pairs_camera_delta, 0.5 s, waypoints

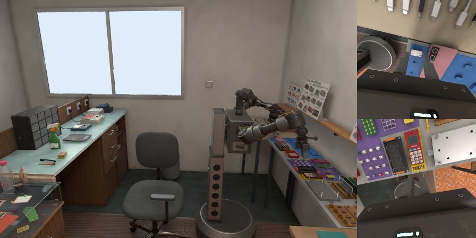R 900 268 1669, 25 93 27, -7 29 -95, 13. L 972 162 2440, 0 96 29, 100 2 -8, 35. Base. Camera 1754, 0 -96 -29

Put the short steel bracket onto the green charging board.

R: position x=+0 y=+0 z=+0 | L: position x=+0 y=+21 z=+8 rotation rx=+0.0 ry=-0.7 rz=-0.2 | base forward=+0 left=+0 turn_left=+0.0
